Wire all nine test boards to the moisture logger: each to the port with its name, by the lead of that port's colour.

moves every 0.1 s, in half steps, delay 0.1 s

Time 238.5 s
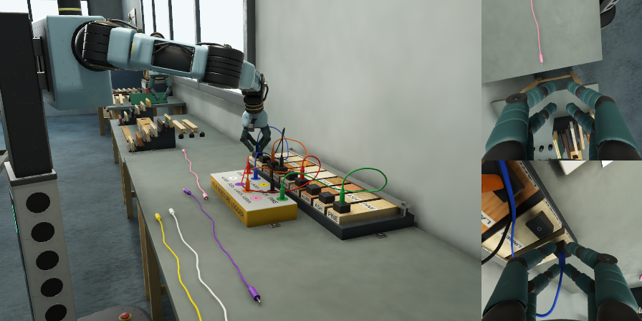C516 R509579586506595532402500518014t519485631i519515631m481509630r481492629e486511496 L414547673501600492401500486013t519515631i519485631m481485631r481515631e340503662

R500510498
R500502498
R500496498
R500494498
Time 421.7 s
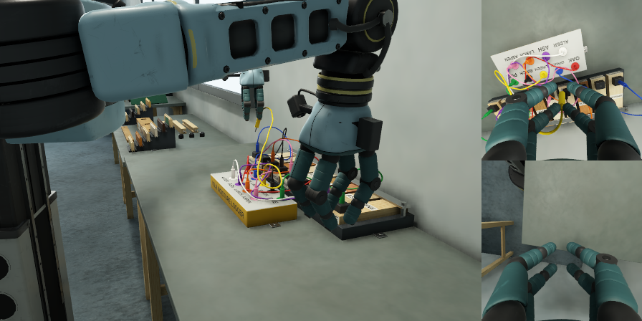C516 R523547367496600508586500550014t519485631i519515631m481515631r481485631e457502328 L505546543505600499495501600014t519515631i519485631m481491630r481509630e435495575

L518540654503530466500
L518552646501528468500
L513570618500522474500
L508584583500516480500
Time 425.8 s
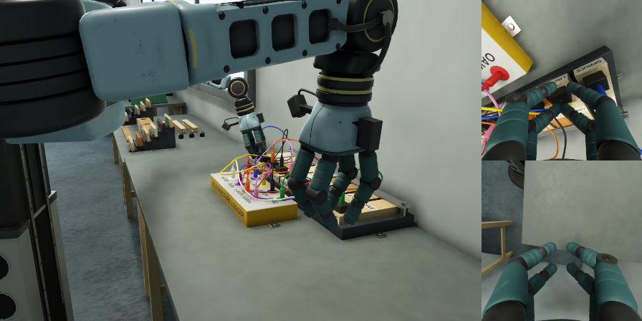C516 R523547367496600508586500550014t519485631i519515631m481515631r481485631e457502328 L510582577529595495518500598014t519515631i519485631m481494629r481506629e423501576

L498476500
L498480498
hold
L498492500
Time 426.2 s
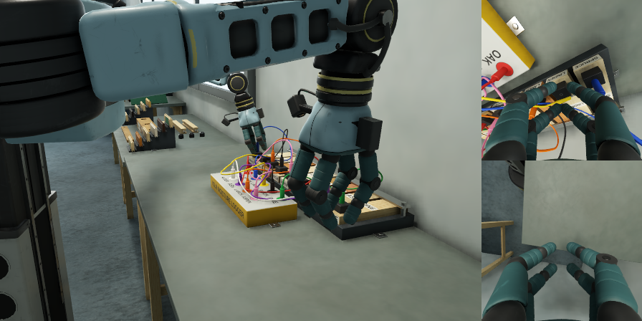C516 R523547367496600508586500550014t519485631i519515631m481515631r481485631e457502328 L510579576529595495518500598014t519515631i519485631m481494629r481506629e422501577

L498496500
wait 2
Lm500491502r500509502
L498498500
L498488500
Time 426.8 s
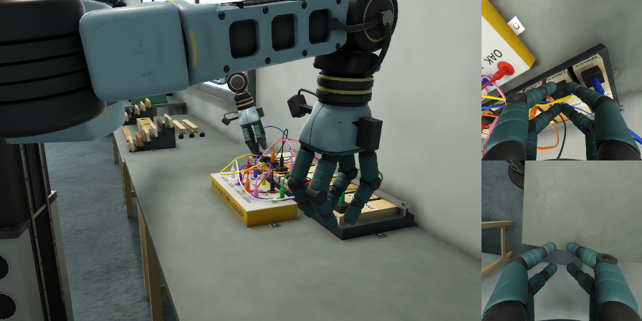C516 R523547367496600508586500550014t519485631i519515631m481515631r481485631e457502328 L510578576529595495518500598014t519515631i519485631m481493629r481506629e421501577

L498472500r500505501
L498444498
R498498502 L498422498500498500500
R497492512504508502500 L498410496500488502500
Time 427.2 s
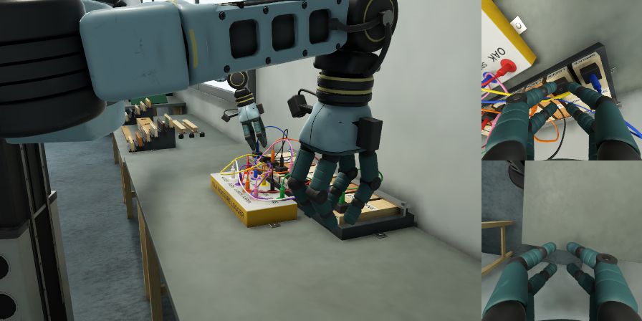C516 R523547367496600508586500550014t519485631i519515631m481515631r481485631e457502328 L510574577529595495518500598014t519515631i519485631m481485631r481514631e420500577

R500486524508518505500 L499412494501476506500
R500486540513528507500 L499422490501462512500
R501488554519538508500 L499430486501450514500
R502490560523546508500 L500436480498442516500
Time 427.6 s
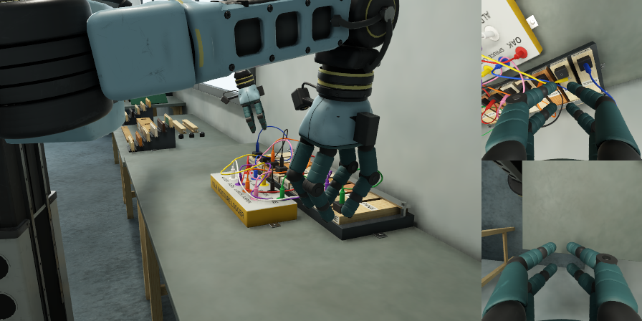C516 R523545371494599512590500543014t519485631i519515631m481515631r481485631e459502329 L510559576527596498506500600014t519515631i519485631m481485631r481515631e419498577

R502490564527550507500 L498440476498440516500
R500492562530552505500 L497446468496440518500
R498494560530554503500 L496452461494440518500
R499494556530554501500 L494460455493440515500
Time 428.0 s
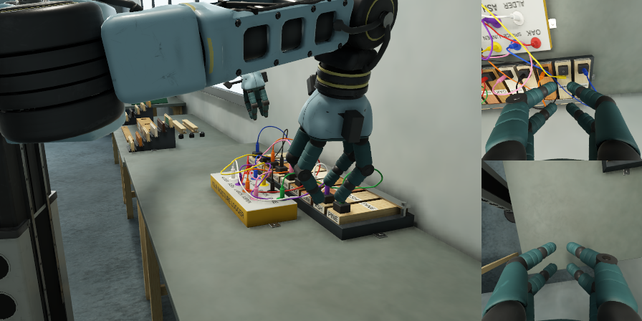C516 R524544382496596527599500516014t519485631i519515631m481515631r481485631e460503330 L510549572517598505472500596014t519515631i519485631m481485631r481515631e424498576

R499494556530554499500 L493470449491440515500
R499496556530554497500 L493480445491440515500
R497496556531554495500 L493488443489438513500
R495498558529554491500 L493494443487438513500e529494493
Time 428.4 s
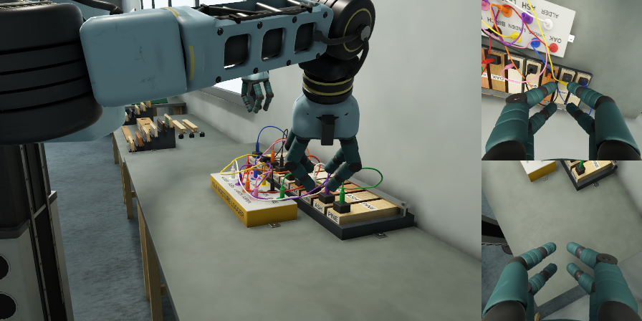C516 R524543392507590543599500484014t519485631i519515631m481515631r481485631e456503328 L509543564506600504440500580014t519515631i519485631m481485631r481515631e431497576

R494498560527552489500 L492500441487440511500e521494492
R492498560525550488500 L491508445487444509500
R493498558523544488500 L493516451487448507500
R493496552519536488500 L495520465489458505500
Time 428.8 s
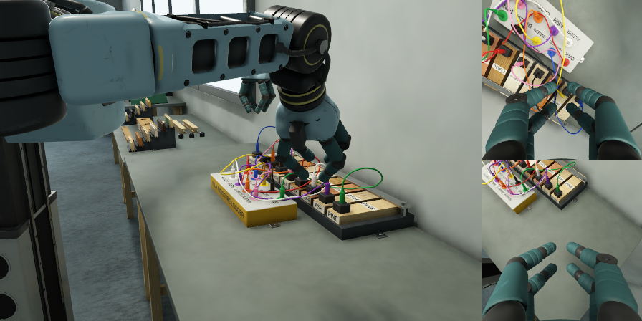C516 R525543403527582551589500454014t519485631i519515631m481515631r481485631e451502326 L508543554499600498416500554014t519515631i519485631m481485631r481515631e435496575

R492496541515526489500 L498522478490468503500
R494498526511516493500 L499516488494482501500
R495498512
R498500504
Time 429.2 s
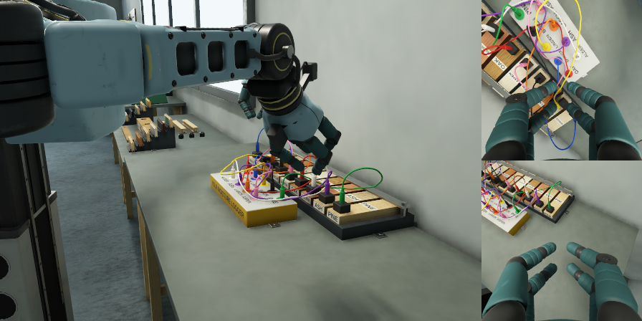C516 R524542410541575552579500439014t519485631i519515631m481515631r481485631e450502325 L507547549497600492406500535014t519515631i519485631m481485631r481515631e435497574

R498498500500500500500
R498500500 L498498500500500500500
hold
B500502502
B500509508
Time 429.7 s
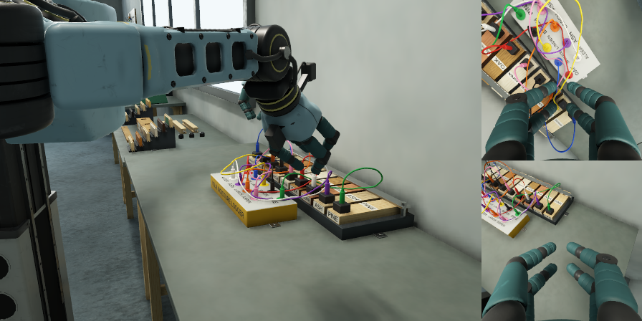C516 R524542411542574552578500438014t519485631i519515631m481515631r481485631e450502325 L507547549497600492406500534014t519515631i519485631m481485631r481515631e435497574

B500519517
B500529527
B500538536
B499546543
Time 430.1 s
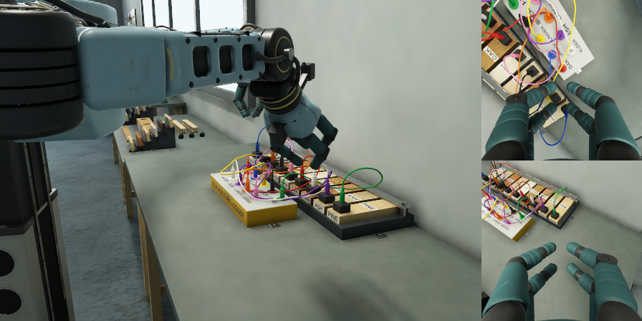C516 R525543422539574555581501441014t519485631i519515631m481515631r481485631e455502334 L502547559497600492404500529014t519515631i519485631m481485631r481515631e429497583

B498553549
B498558554
B498562558
B498565561
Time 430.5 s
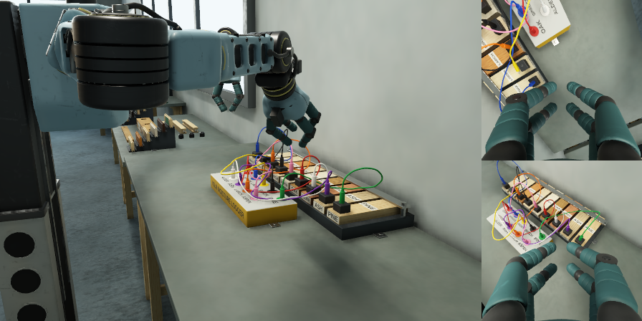C516 R524542462531574559589500454014t519485631i519515631m481515631r481485631e467502364 L482547594498600491401500515014t519515631i519485631m481485631r481515631e406497606

B497566562
B497566562
B498564560
L496498496 B498561557
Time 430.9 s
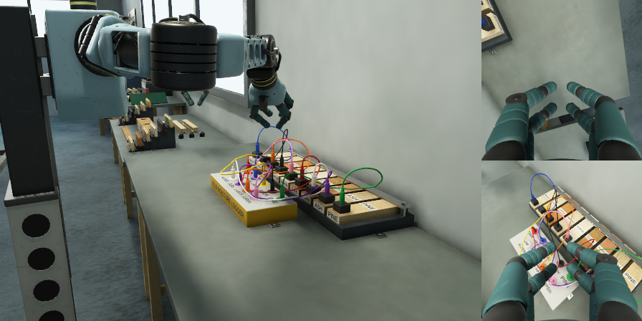C516 R515542511520574564596500470014t519485631i519515631m481515631r481485631e476502404 L450547634500600491400500497014t519515631i519485631m481485631r481515631e373497631

B498556552
B499550547
B500542540
B500533531
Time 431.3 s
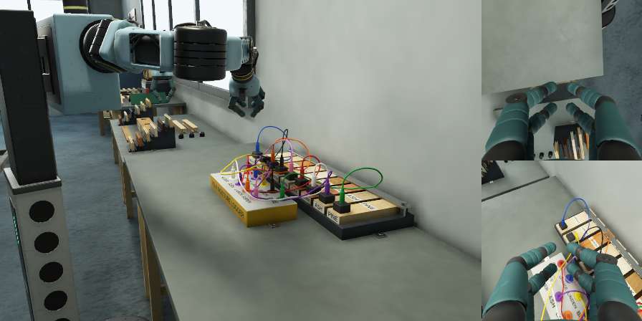C516 R500542552510574566599500486014t519485631i519515631m481515631r481485631e479502439 L416547662502600491402500482014t519515631i519485631m481485631r481515631e341497648

B499524522
B500514514
hold
hold
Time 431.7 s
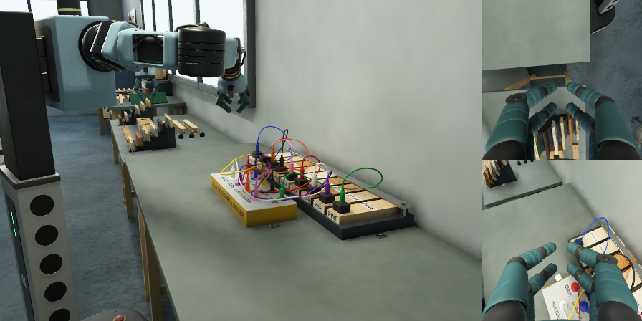C516 R491542569505574567600500493014t519485631i519515631m481515631r481485631e478502456 L399547673502600491403500474014t519515631i519485631m481485631r481515631e325497653

hold
hold
hold
hold
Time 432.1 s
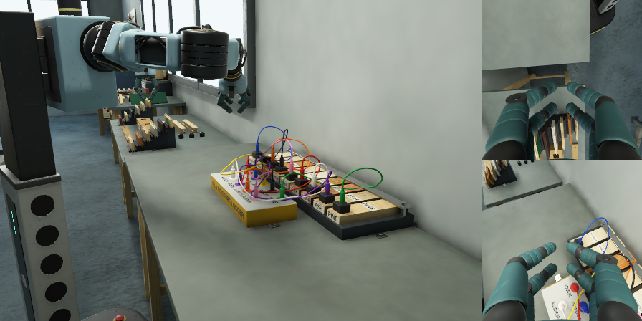C516 R492542568504574567600500493014t519485631i519515631m481515631r481485631e478502456 L400547673502600492403500474014t519515631i519485631m481485631r481515631e325497653

hold
hold
R520498502502500500500
R543498510504500500500
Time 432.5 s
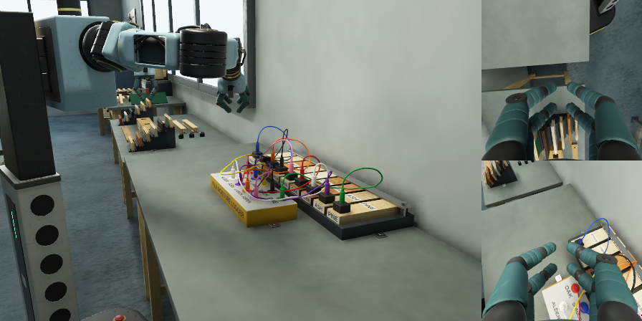C516 R491542569505574567600500493014t519485631i519515631m481515631r481485631e478502456 L399547673502600491403500474014t519515631i519485631m481485631r481515631e325497653

R575502519508500499500
R596512523510500499500
R611536521512502497500
R611558515514502497500
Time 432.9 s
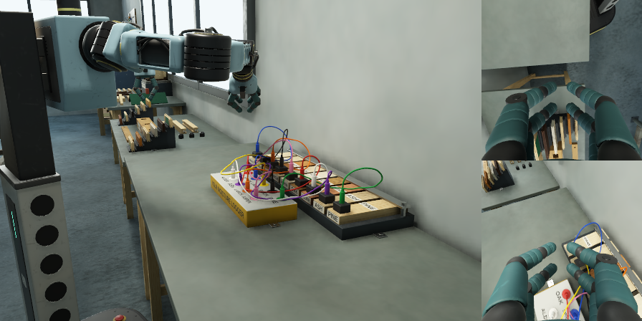C516 R502543572504572569600500494014t519485631i519515631m481515631r481485631e480504459 L399547673502600491403500474014t519515631i519485631m481485631r481515631e325497653

R592580505514502497500
R569588496
R541588490506502499500
R523580488
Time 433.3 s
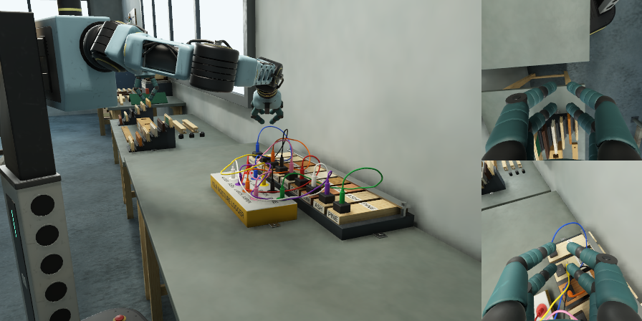C516 R518554574505566575600501493014t519485631i519515631m481515631r481485631e482510464 L399547673502600492403500474014t519515631i519485631m481485631r481515631e325497653

R511570487
R505560488
R501550490
R499540492
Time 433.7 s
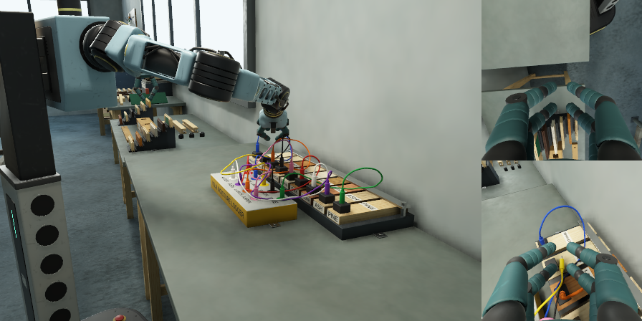C516 R522567572505565575600501493014t519485631i519515631m481515631r481485631e482514465 L399547673502600491403500474014t519515631i519485631m481485631r481515631e325497653

R499528494
R498518496
R498510498
Rm500500499
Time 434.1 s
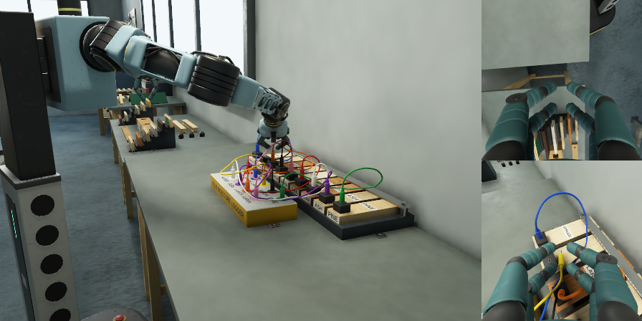C516 R522573571505565575600500493014t519485631i519515631m481515631r481485631e482516466 L399547673502600491403500474014t519515631i519485631m481485631r481515631e325497653

R498502498
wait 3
Rm500499500
hold
hold
Rm500500501
hold
hold
R500512498
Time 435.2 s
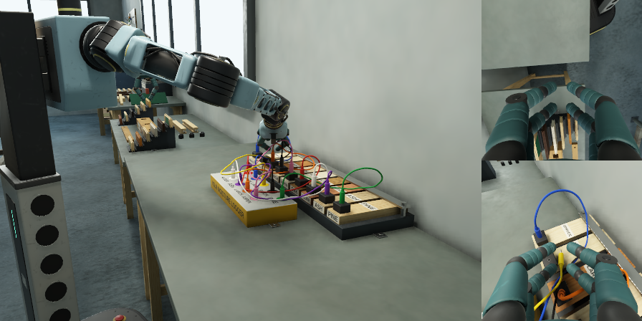C516 R522574571505566575600500493014t519485631i519515631m481515631r481485631e482516466 L399547673502600491403500474014t519515631i519485631m481485631r481515631e325497653

R500524498
R498532498
R498530498
R498526498e503508510
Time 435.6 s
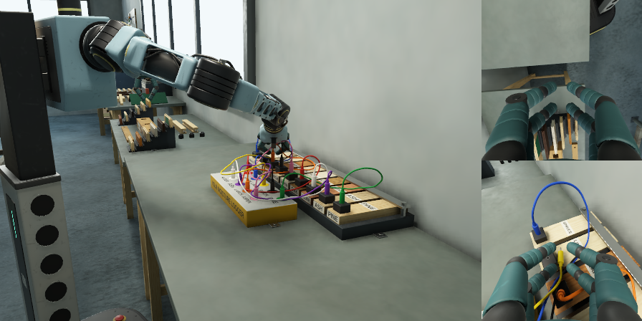C516 R522578571505566575600500493014t519485631i519515631m481515631r481485631e482518467 L399547673502600491403500474014t519515631i519485631m481485631r481515631e325497653

R498520498e503504508
R500514498
R500510498
hold
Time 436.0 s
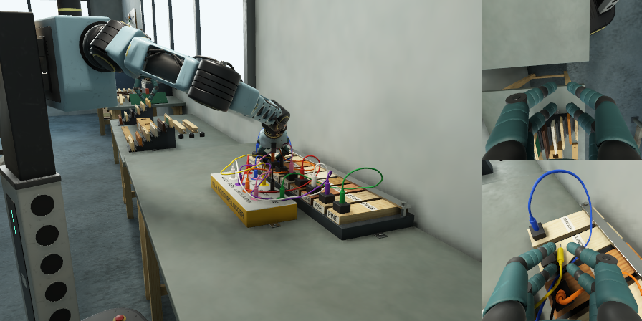C516 R522581571505566575600500493014t519485631i519515631m481515631r481485631e482519468 L399547673502600491403500474014t519515631i519485631m481485631r481515631e325497653

hold
hold
R498500500
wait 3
R500502500
R504502500
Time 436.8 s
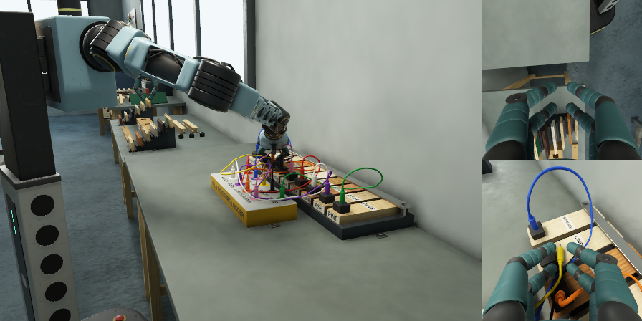C516 R522582571505566575600500493014t519485631i519515631m481515631r481485631e482519468 L399547673502600491403500474014t519515631i519485631m481485631r481515631e325497653

R508502503
R512502505
R515500507
R515500507
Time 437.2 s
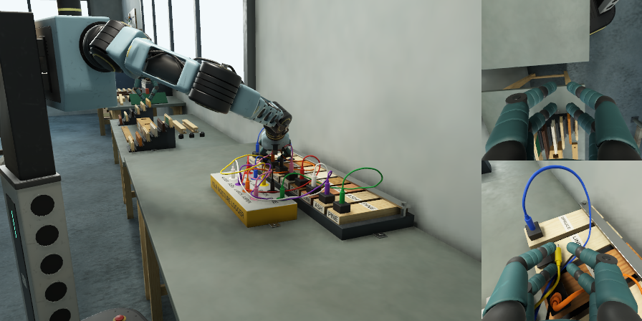C516 R524583572505566575600500493014t519485631i519515631m481515631r481485631e482520469 L399547673502600491403500474014t519515631i519485631m481485631r481515631e325497653

R513500509
R509500509
hold
R500498504
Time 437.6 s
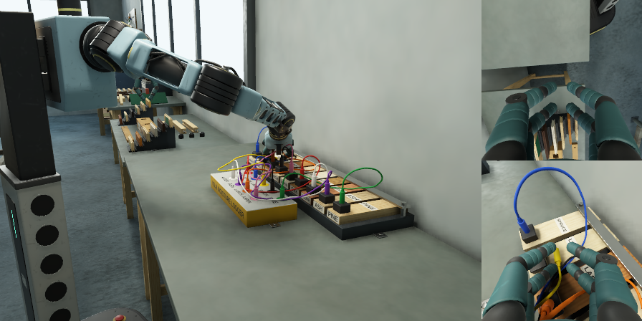C516 R526583574505566575600501493014t519485631i519515631m481515631r481485631e483521472 L399547673502600491403500474014t519515631i519485631m481485631r481515631e325497653

hold
hold
hold
R500498502488492501500
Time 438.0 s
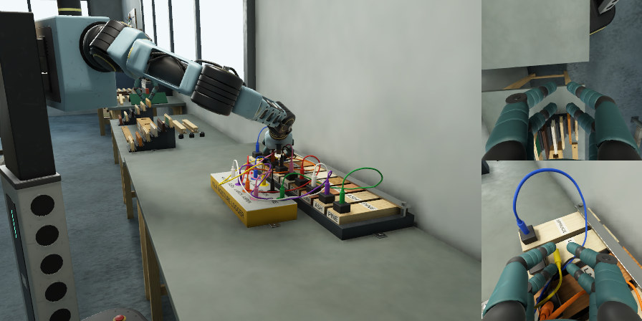C516 R526583574505566575600500493014t519485631i519515631m481515631r481485631e483521472 L399547673502600491403500474014t519515631i519485631m481485631r481515631e325497653

R500498504474484500500
R499496506464474499500
R499496506462470498500
R497496508468464497500
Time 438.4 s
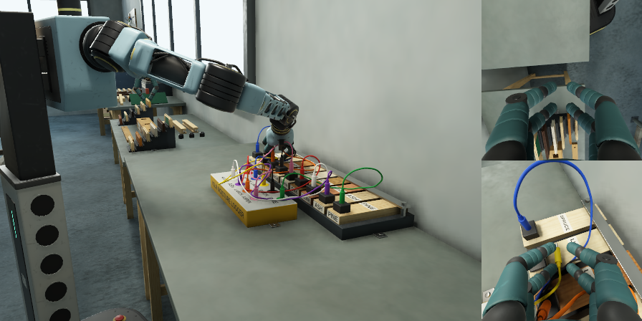C516 R526583575498576565600500503014t519485631i519515631m481515631r481485631e485520476 L399547673502600492403500474014t519515631i519485631m481485631r481515631e325497653

R495498508472462495500
R493500507478458496500
R493500507480456496500
R493500507486454497500
